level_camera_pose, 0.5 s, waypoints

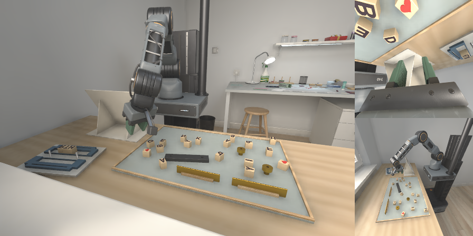R -152 226 555, -35 87 36, -73 -1 -68, 38. Base. Camera 312, 0 33 94, 100 1 0
R462557389465587536427499432038 B500500500

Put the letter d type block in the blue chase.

R472563391466587537426500432038
